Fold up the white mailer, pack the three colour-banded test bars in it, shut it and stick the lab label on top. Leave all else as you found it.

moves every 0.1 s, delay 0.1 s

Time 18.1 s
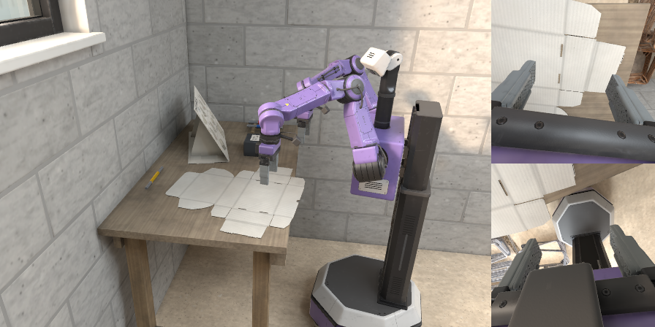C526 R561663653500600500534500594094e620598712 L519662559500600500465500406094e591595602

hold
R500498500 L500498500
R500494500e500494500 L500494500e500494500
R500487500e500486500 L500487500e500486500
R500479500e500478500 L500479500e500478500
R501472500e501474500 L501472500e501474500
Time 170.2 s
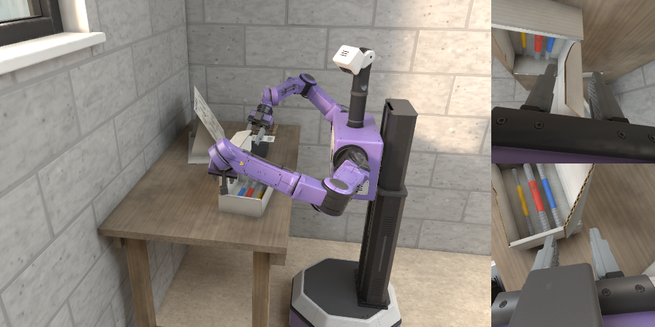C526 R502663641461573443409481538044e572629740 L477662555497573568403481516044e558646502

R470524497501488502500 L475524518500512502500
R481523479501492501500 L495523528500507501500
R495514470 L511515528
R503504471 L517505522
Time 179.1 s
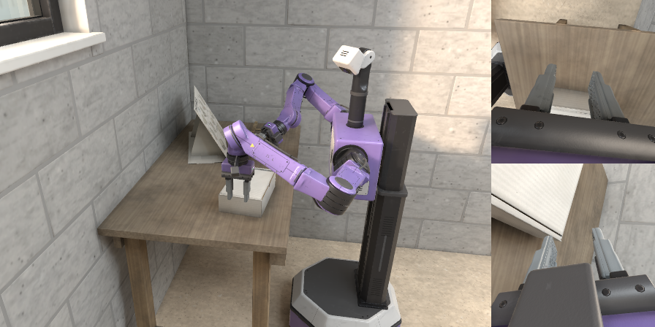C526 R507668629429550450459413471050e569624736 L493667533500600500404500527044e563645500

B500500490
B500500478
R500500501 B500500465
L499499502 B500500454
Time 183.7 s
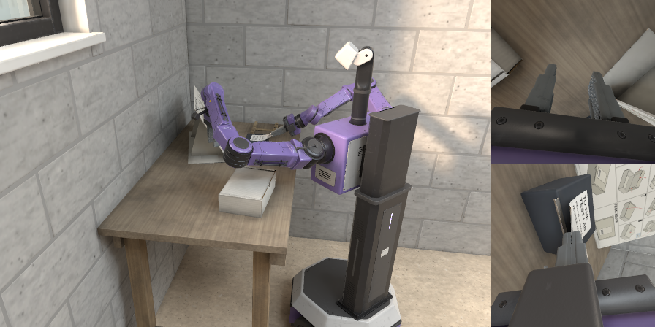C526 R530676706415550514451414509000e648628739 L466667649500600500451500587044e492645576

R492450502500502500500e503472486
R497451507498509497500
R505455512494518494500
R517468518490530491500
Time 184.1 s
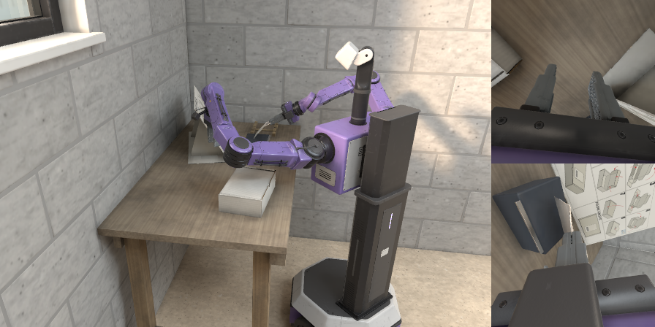C526 R529660708418553520449415515000e649617733 L466667649500600500451500587044e492645576

R527481521487539488500
R534492524486544486500e494463465
R538498524486547485500e491467464
R539500523485547485500e488472465
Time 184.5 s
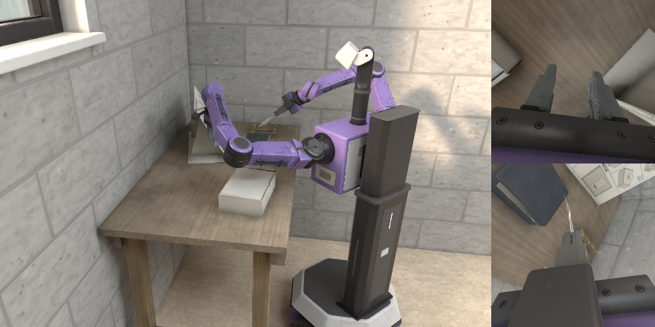C526 R539655716441568544454427551000e648605722 L466667649500600500451500587044e492645576

R540501522485548485500e486475465
R541500520485548484500e484479467
R539499518486545485500e483484470
R528499512490533489500e487491479
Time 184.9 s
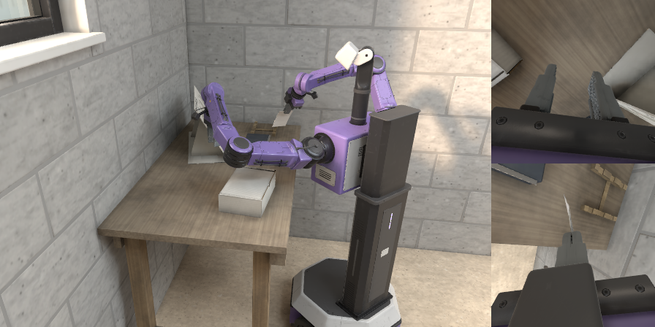C526 R552655723481584552479445581000e644597712 L466667649500600500451500587044e492645576

Re492496489
R506500503
hold
hold
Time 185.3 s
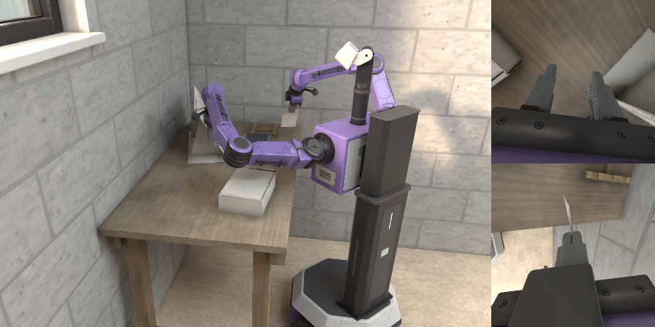C526 R556655724493587550489450586000e642596709 L466667649500600500451500587044e492645576

hold
hold
hold
R500501501
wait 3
R501500500
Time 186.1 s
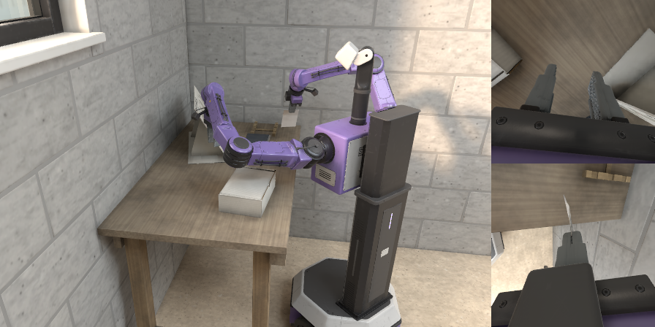C526 R556655724494586550489450586000e641596709 L466667649500600500451500587044e492645576

B500500504
B500500511
B500500521
R499500499 L500500499 B500500530
B500500539
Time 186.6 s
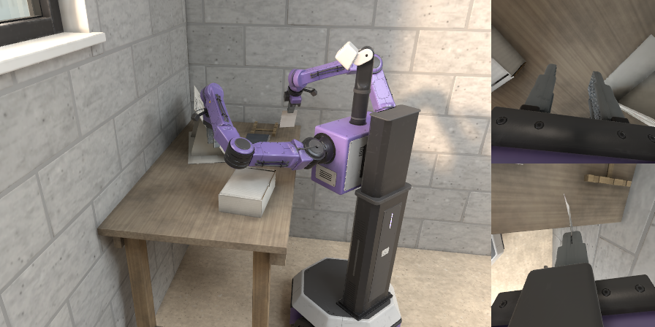C526 R552655722491587549486450585000e637596710 L465667643500600500447500585044e495645569

L500500498 B500500546
B500500553
B500500560
R500499499 B500500566
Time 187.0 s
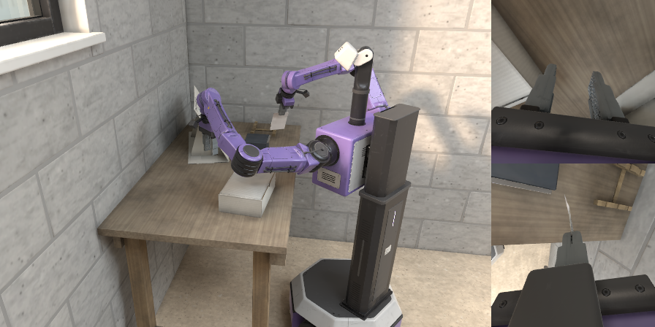C526 R538655711485587548474450582000e624596712 L464667620500600500436500577044e505645551

L500500499 B500500571
B500500575
R500500499 B500500579
B500500582
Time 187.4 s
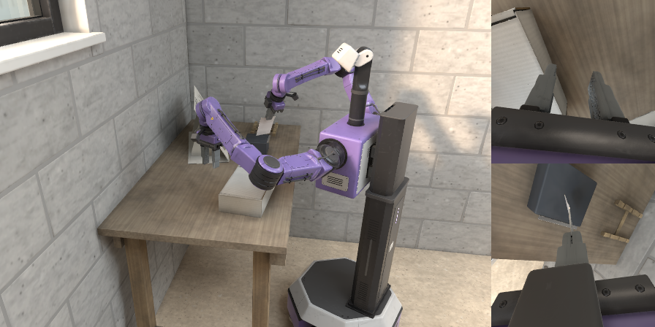C526 R522655692475587543457450575000e604596710 L468667587500600500421500561044e523645528

B500500584
R500500500 B500500585
B500500586
L501499500 B500500585
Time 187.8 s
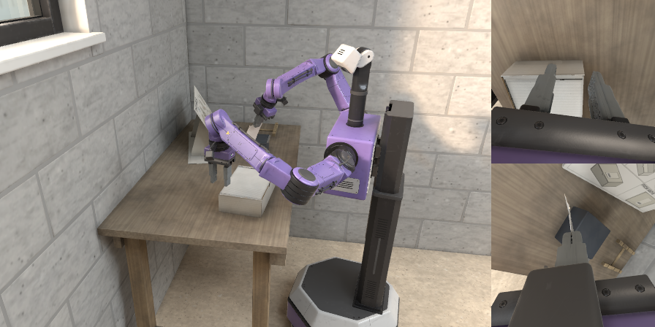C526 R508655666465586536440450562000e583596704 L481667551500600500408500540044e550645507

B500500583
B500500579
B500500576
B500500571
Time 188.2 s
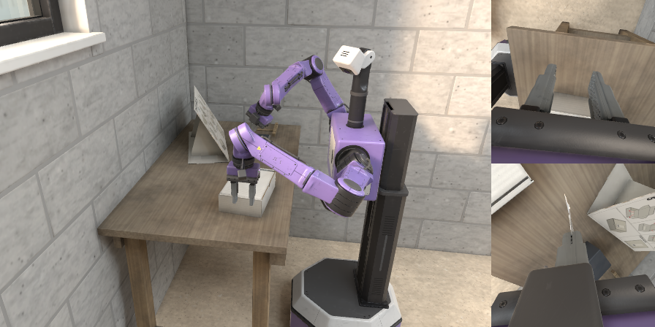C526 R501655638457586527427450546000e565596693 L503667520500600500401500517044e579645494

B500500566
B500500560
L499500501 B500500554
R500500501 B500500546
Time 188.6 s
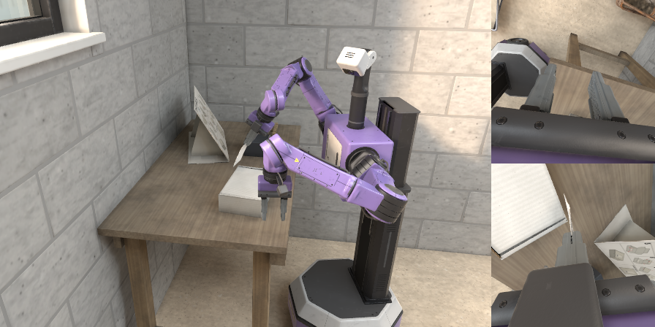C526 R500655615453586518419450531000e554596682 L524667500500600500400500498044e603645489

B500500538
R500500502 B500500530
B500500522
L499500501 B500500513
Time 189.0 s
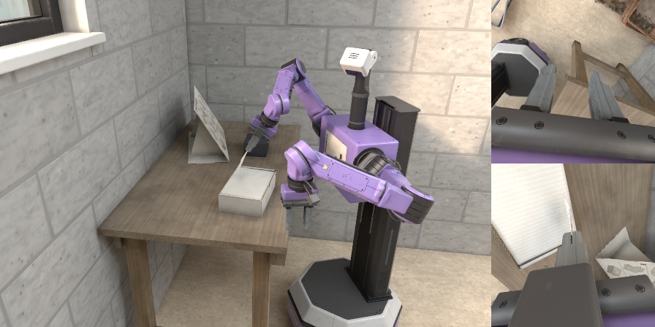C526 R502655603451586513417450523000e549596676 L538667491500600500401500488044e616645488

R499500502
R499500501
L499499501
hold
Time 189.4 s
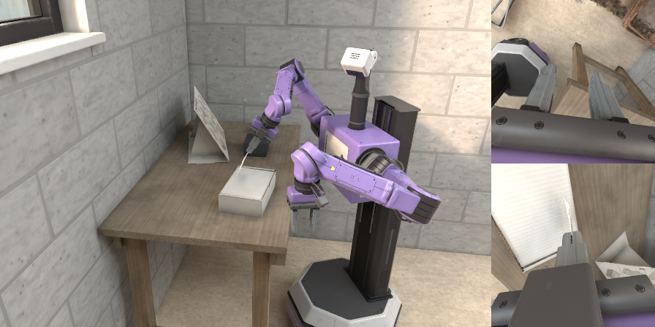C526 R502655601451586512416450521000e548596676 L540667490500600500401500486044e617645488

hold
hold
R500501500 L485501521504503500476
R501503499500501500500 L469503543508506499500
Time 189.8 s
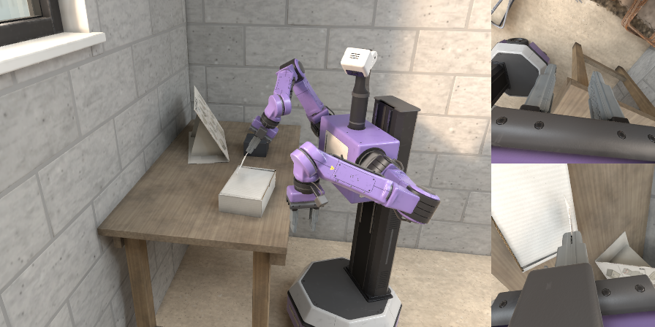C526 R502655601451586512416450521000e548596676 L539667491500600501401500487035e616645488

R501504498 L457504560512509499500
R500505498 L453505566513510499500
R500505498500501499500 L453504566513510500500e453487512
R501504498500502500500 L453504566513510500500e450490515
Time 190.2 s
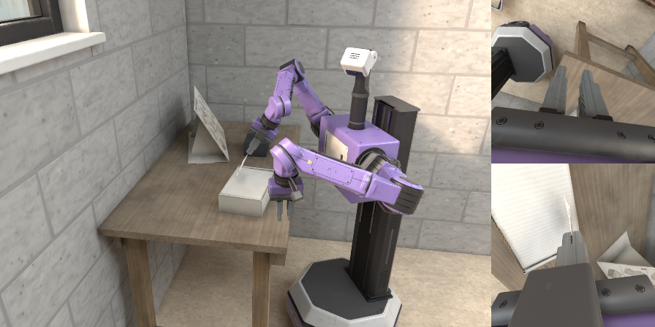C526 R502657601452587513416450522000e548596674 L524669511503599514400503498020e602638491

R501503499 L453505567514510500500e449494518
R501502499500501500500 L453505567514510500500e448495522
R500501500 L453505567514510500500e447498526
L453504567514510500500e447500530
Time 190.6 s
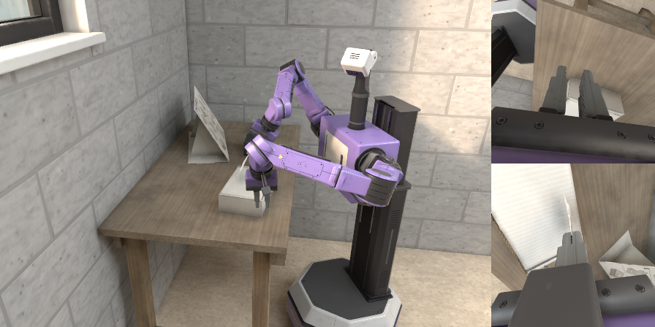C526 R503658600452587514417450524000e548596673 L508670533506596528401504510020e585636498

L453504567514510500500e446503535
L453504567514509500500e447506540
L453504567513509500500e447508547
L456503563513509500500e450510551
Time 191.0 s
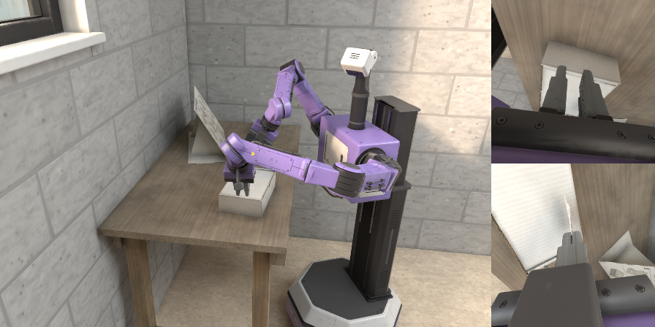C526 R503658600452587514417450524000e548596673 L493671555511590541402502522020e566637511

L469502546
L483502525505503501500
hold
L499500501501500501500
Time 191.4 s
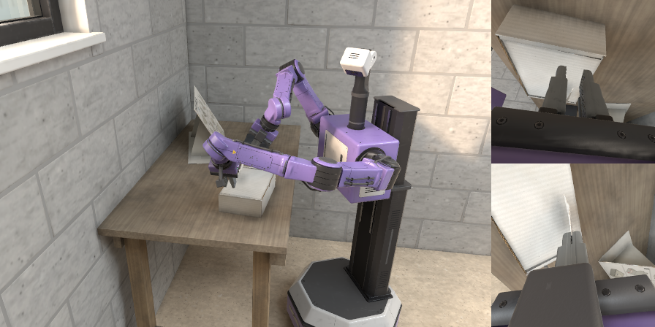C526 R502658600452587514417450524000e548596673 L485672567514587548404501527020e558639521

hold
hold
R502510500
R506521499 L501500503
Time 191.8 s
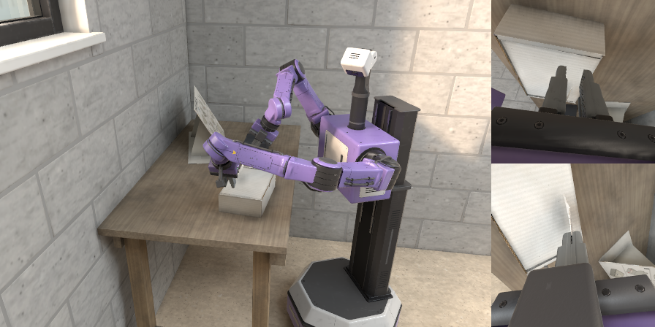C526 R503658600452587514417450524000e548596673 L485672567514587548404500527020e558639521

R513531497 L506501521
R518534495e497503492 L511502542
R521536494 L516503559
R520534495 L518504565
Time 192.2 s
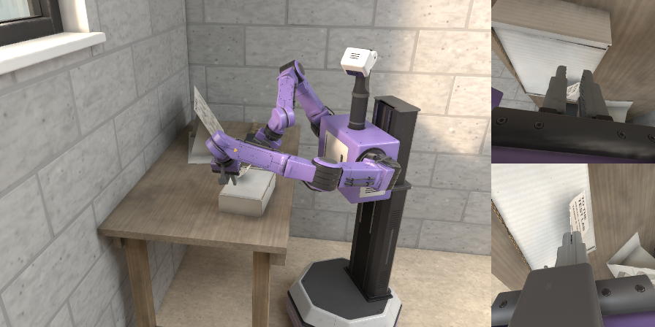C526 R508669599452587514417450524000e547597671 L488673577514587548404500527020e558638522

R516530496 L519504566e494498511
R511524497 L518507563e492499514
R507515498 L514514550e493505510
L510522534
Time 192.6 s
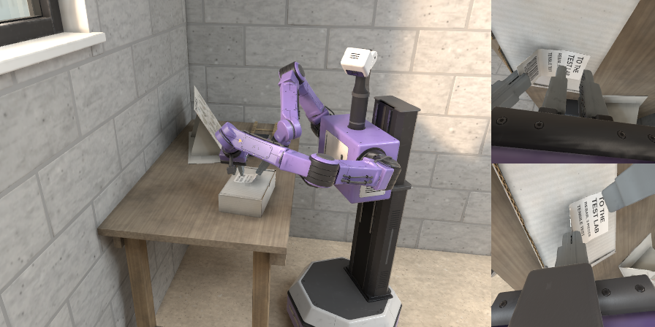C526 R512677598452587514417450524000e547598667 L494675598514587548404500527020e555638526

L505524518
R500501500 L502521507
L501513502
L500507500
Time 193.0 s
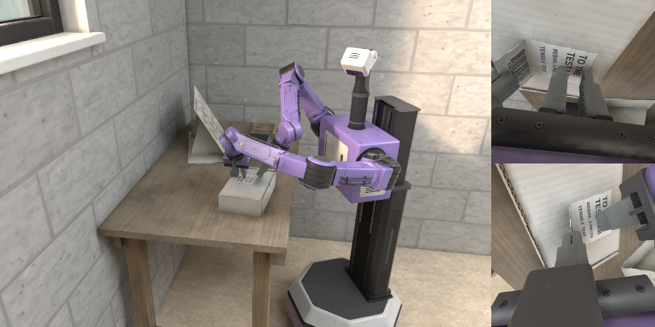C526 R512678598452587514417450524000e547598667 L495682603514587548404500527020e554641526

R500500500
L500503500
hold
hold
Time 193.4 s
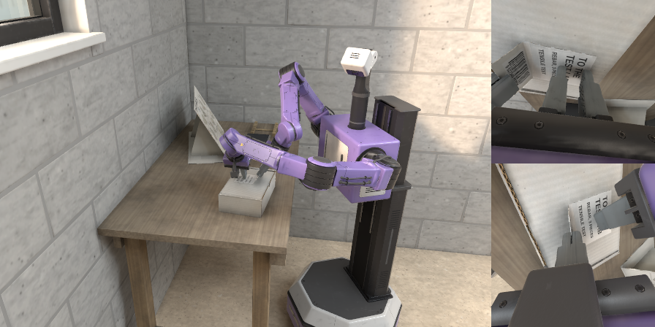C526 R512678598452587514417450524000e547598667 L495682603513587548404499527020e554641526

hold
hold
R500499499
hold
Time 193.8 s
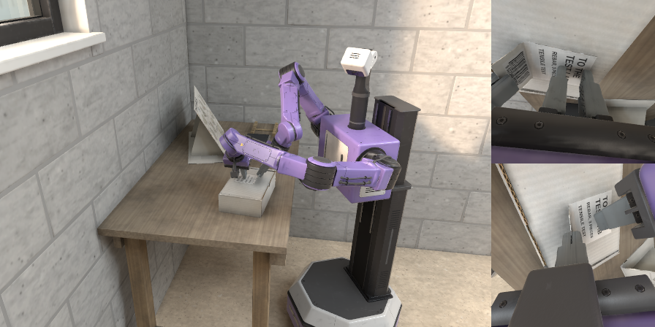C526 R512678598452587514417450523000e547598667 L495682603513587548404499527020e554641526

hold
R500500499
hold
hold
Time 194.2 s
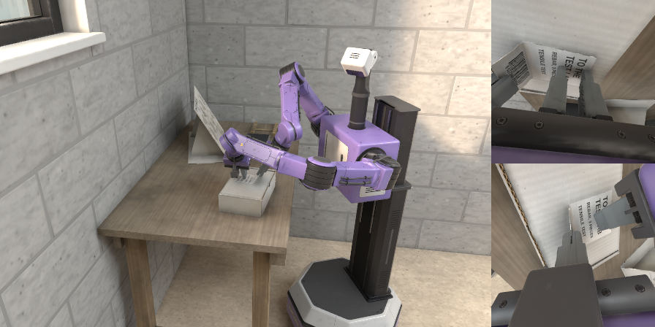C526 R512678598452587514417450524000e547598667 L495682603513587548404500527020e555641526

R500499499500500500540
R501498499
R504497498
R508495497 L500504500500500500500
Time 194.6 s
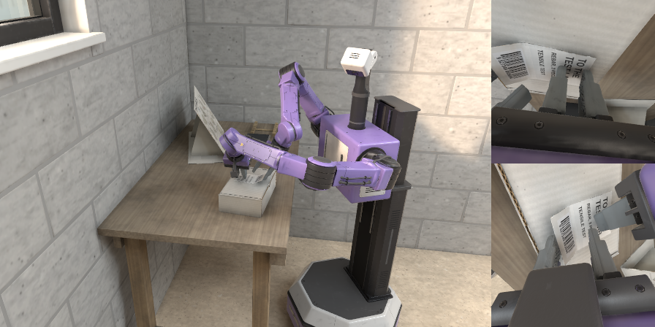C526 R513678597452586514417450524040e547598667 L495682603513587548404500527020e554641526

R511495497
R514493499
R519484516500500498500e508492522
R521474537499500496500
